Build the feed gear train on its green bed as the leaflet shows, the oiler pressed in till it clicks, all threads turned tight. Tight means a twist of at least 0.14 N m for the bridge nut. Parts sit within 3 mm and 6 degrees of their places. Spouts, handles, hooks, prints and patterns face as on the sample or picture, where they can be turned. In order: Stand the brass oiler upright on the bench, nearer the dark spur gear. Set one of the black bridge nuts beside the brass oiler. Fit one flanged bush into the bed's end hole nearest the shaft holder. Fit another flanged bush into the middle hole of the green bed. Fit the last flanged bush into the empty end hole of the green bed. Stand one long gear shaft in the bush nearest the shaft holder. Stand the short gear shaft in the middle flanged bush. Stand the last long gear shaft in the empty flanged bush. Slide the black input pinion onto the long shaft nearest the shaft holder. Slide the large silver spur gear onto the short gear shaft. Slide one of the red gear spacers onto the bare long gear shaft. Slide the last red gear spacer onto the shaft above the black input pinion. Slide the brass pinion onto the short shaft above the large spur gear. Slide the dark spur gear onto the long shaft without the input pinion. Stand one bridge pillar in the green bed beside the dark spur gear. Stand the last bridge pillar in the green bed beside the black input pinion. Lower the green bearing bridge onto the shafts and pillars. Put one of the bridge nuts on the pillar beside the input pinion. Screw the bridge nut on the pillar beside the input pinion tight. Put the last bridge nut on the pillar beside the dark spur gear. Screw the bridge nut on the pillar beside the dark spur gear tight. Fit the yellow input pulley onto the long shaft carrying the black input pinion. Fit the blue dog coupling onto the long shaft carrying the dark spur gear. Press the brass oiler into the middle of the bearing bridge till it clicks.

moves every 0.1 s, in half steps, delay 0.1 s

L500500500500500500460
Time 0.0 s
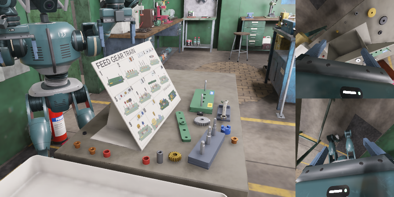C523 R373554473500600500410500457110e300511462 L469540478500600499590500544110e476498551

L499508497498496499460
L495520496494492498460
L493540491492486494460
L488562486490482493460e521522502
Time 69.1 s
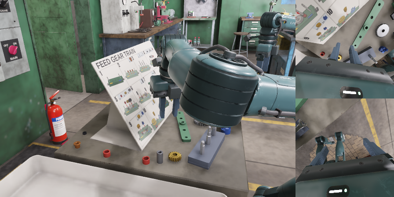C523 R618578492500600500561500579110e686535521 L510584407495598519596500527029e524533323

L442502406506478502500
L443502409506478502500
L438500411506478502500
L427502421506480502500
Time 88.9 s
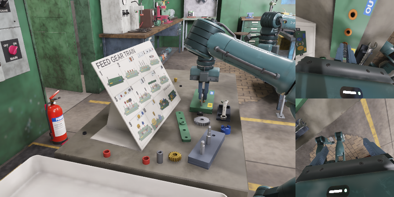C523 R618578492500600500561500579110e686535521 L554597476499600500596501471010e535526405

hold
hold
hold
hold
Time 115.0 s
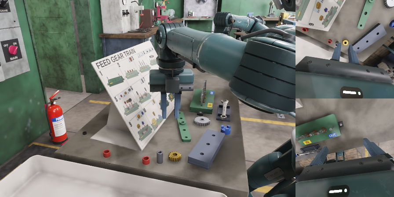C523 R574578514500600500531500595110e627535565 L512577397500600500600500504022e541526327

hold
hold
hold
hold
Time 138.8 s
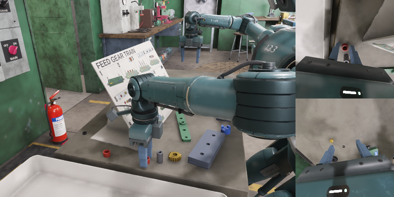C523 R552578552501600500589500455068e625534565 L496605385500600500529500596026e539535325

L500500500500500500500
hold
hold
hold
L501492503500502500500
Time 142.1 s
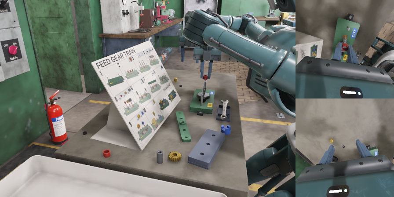C523 R552578552501600501589500455068e625534565 L560582496500600500596500472019e537522424

L498508499
hold
L500502500
hold
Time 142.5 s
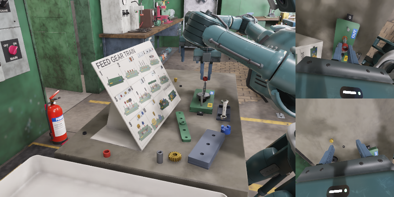C523 R552578552501600501589500455068e625534565 L560583496499600500596501471019e536522425

hold
L500504500
L500506500
L502510501
L502514501
L500520500
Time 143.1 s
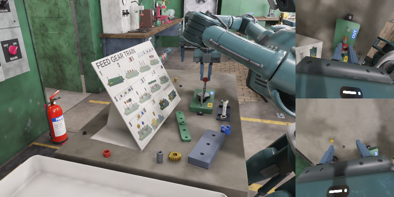C523 R552578552501600501589500455068e625534565 L560585496499600500596501471019e536523425

L498526499
L500530500
L500530500
L500528500
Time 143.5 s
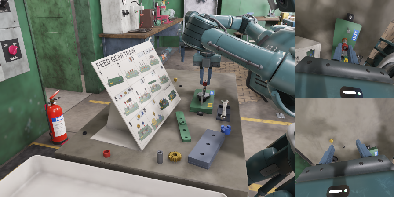C523 R552578552501600501589500455068e625534565 L560590496500600500596500471019e536526425

L500528500
L500530500
L500528500
L500522500
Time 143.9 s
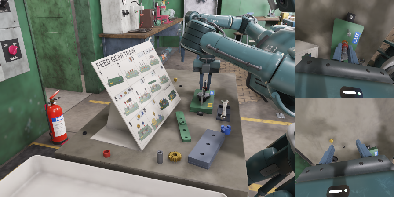C523 R552578552501600501589500455068e625534565 L560596496500600500596500471019e535529426

L500514500
L500508500
L500504500
hold
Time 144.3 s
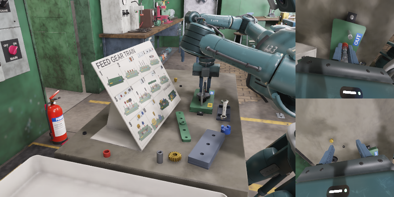C523 R552578552501600501589500455068e625534565 L560599496500600500596501471019e535530426

hold
L500504500
L500510500
L500514500
L500518500
L500524500
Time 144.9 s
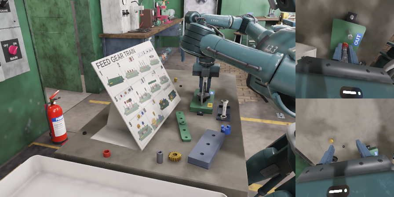C523 R553578552500600501589500455068e625534565 L560599496500600501596500471019e535530426

L500528500
L499502502500500500500
hold
hold
hold
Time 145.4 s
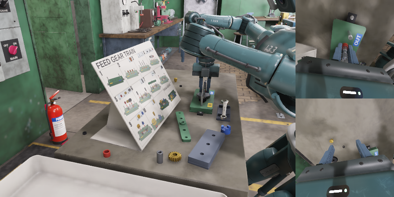C523 R552578552501600500589500455068e625534565 L560599496500600501596500471019e535530426

hold
hold
L501500498500500500511
L501496498
L500486500
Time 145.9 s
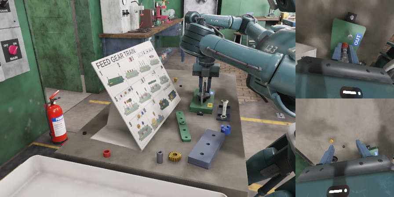C523 R552578552501600501589500455068e625534565 L560599496500600501596500471030e535530426

L500474500
L500454500500494500500
L497436497500486500500
L492418488500478500500
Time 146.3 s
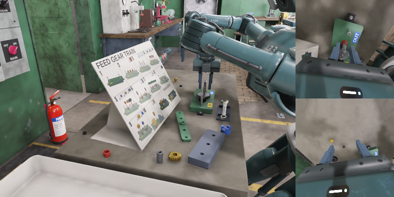C523 R552578552501600500589500455068e625534565 L560592496500600501597500474030e535527426

L486414472498474499500
L473430447498472499500
L461454427500468500500
L453482411500466500500
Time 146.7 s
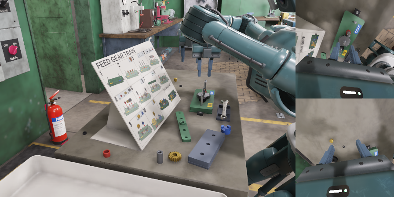C523 R552578552500600500589500455068e625534565 L554575485500600501600500496030e532517414

L452500404500464500500
L451512401498460499500
L448514402498458499500
L448514402498456499500e485494398
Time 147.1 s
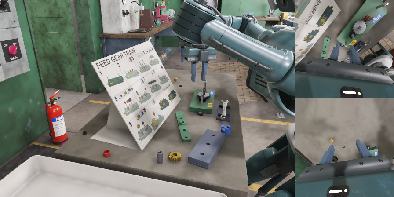C523 R552578552500600500589500455068e625534565 L544576465500600501597500525030e525515392

L450512403500454500500
L450510403500454500500
L451512401498452499500
L449512400497450501500
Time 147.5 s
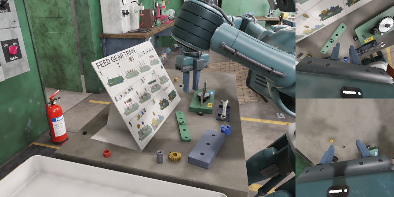C523 R552578552500600500589500455068e625534565 L534579447500600501586499552030e524515375

L448512402497450501500
L450512403500450500500e525512406
L450512403500448500500
L450512403500448500500
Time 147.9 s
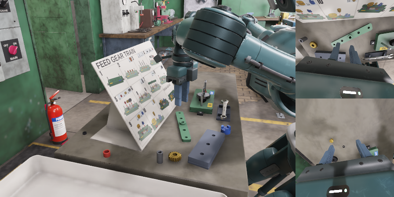C523 R552578552500600500589500455068e625534565 L524581426500600501561499580030e527518354

L448512402498448499500
L448512402497448501500
L450512403497448501500
L451512401499450502500e544524436
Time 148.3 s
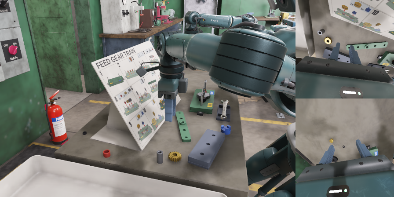C523 R552578552500600500589500455068e625534565 L512584403500600501521500598030e536526332

L450512403500450500500
L450512403500450500500
L448512402498452499500
L444514407498454499500
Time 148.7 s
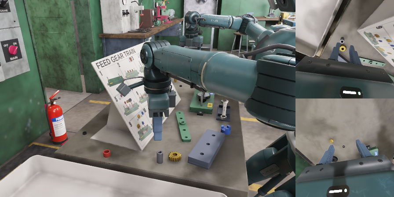C523 R552578552500600500589500455068e625534565 L501587382500600501485499599030e545532321

L441514419497456501500
L434514450499456502500
L429514489499458502500
L425514533500462500500e445472557
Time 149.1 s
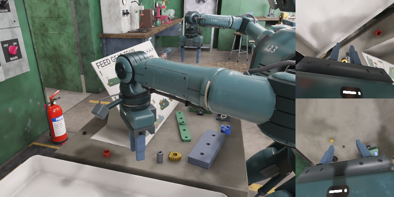C523 R552578552500600501589500455068e625534565 L487590371499600501454499589030e544534321

L425514564498464499500
L427514580499466502500
L434518583499468502500
L449522569499472502500
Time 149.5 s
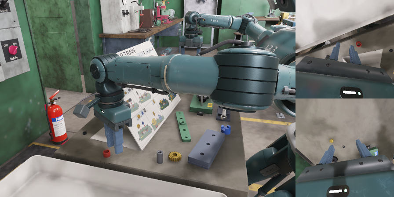C523 R552578552501600501589500455068e625534565 L472593386500600500434500575030e530530339

L462524553500476500500
L479522530502482501500
L490518513501486503500
L498512504
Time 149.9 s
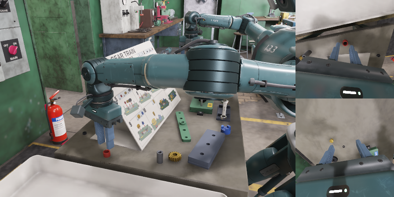C523 R552578552501600501589500455068e625534565 L467597393499600500423500564030e525531347

L500508500
hold
hold
hold
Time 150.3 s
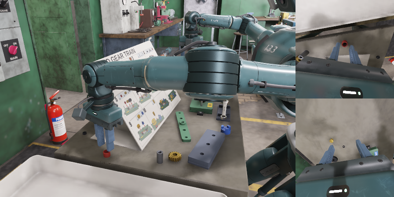C523 R552578552501600501589500455068e625534565 L467598393499600500423499564030e525532347

hold
L500510500
L500522500
L500528500
L500526500
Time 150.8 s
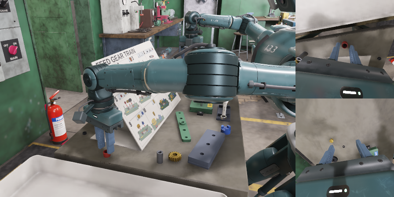C523 R552578552501600501589500455068e625534565 L467602393499600500423499564030e524533347

L500520500
L500510500
hold
hold
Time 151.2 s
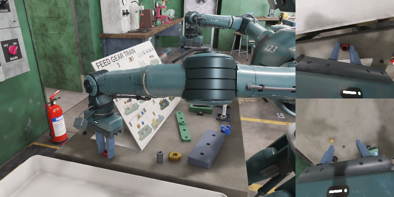C523 R552578552501600501589500455068e625534565 L467605393499600500423499564030e524534347

L500500500501500498470
hold
L500500500500500500500
hold
hold
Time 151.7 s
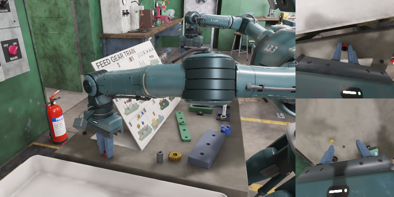C523 R552578552501600501589500455068e625534565 L467605393499600500423499564019e524534347

hold
L500494500500502500500
L498480499500506500500
L483464493500512500500
L458452480500518500500
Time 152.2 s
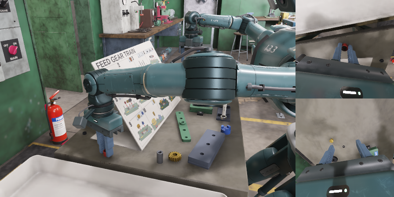C523 R552578552501600501589500455068e625534565 L466602393499600500425499566019e524533347

L439458470500524500500
L427474462500528500500
L445486455500532500500
L480490450499536502500
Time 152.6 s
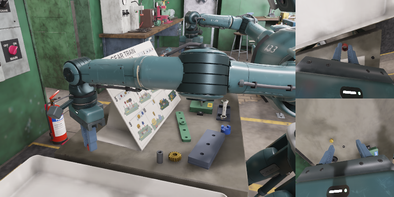C523 R552578552501600501589500455068e625534565 L454594386500600501438499578019e521534354

L525488447499538502500
L565488449500538500500
L590488451500540500500e561482398
L602488454500544500500
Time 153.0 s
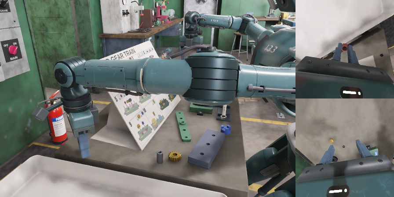C523 R552578552501600500589500455068e625534565 L461592376499600500462499592019e530532338

L606490460499546497500
L608490470499546497500
L607488493499548497500
L603486524501550498500
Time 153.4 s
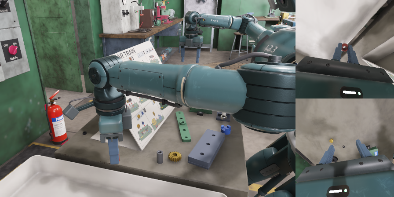C523 R552578552501600500589500455068e625534565 L483590368499600500494500600019e544535321

L591486556501550498500
L577488580499550497500e494482508
L563490596499552497500
L557490600501552498500
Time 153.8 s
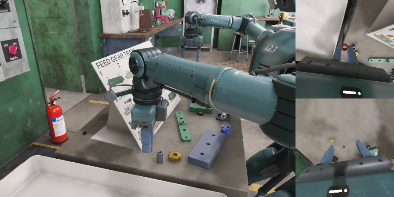C523 R552578552501600501589500455068e625534565 L501587381499600500531500595019e544532321

L555492600501552498500
L555490601500552500500
L555490601500552500500e457462564
L555490601503552499500
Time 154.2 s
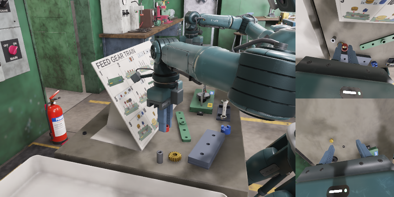C523 R552578552501600501589500455068e625534565 L513585402499600499564501577019e535526333

L554490599501550498500
L554490599501548498500
L554490599501548498500
L554490599503546499500e472474597
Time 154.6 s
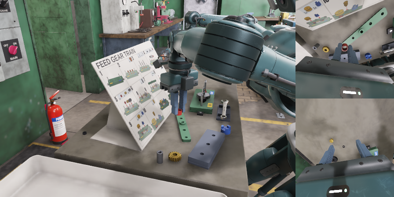C523 R552578552501600501589500455068e625534565 L524583423500600500588501548019e527520351

L554490599502544501500
L555490600502542501500
L555490600500540500500
L554490599500538500500
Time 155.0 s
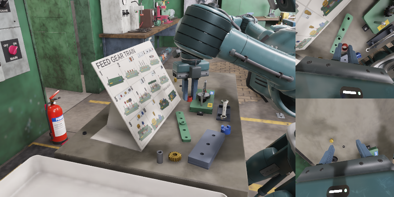C523 R552578552501600501589500455068e625534565 L534581441499600500598501522019e524517367

L554490599501536498500
L554492599503534499500e514494606
L550496593502532501500
L545502582502528501500
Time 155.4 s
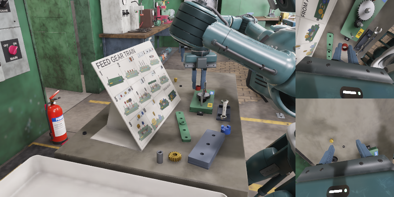C523 R552578552501600501589500455068e625534565 L547579464500600500600500492019e526515396

L535510561500522500500
L519516536500518500500
L506516516502512501500
L500512504
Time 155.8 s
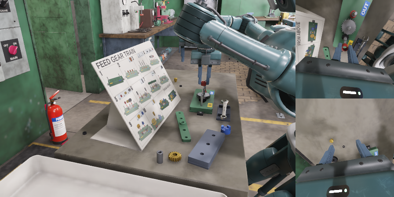C523 R552578552501600501589500455068e625534565 L554582476499600500597501476019e528517406

hold
L501504498
hold
L498500499
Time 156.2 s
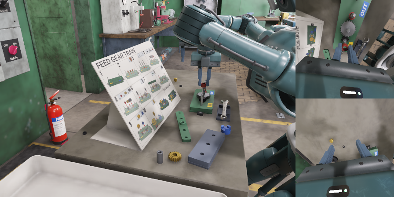C523 R552578552501600501589500455068e625534565 L554583476499600500597501475019e528518406

hold
L500500500500506500500
L502504501500516500500
L502510501498516499500
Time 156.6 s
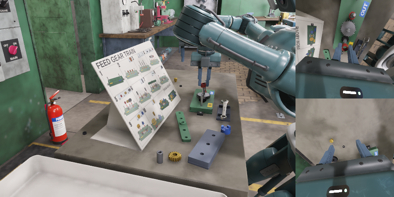C523 R552578552501600501589500455068e625534565 L554583476499600500596501472019e527518406

L500512500
L500516500500502500500
L500522500
L501526498
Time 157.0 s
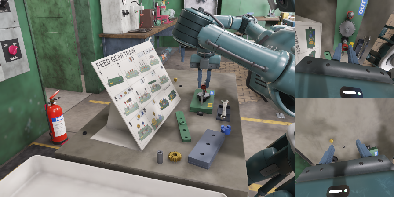C523 R552578552501600501589500455068e625534565 L554586476499600500594501467019e527520407

L500528500
L500528500
L500528500
L500524500
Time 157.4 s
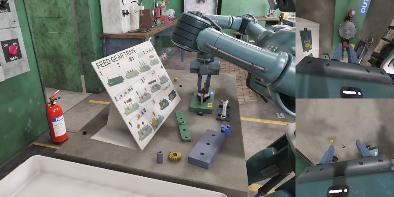C523 R552578552501600501589500455068e625534565 L554592476499600500594501467019e526523408

L500518500
L500510500
L500506500
hold
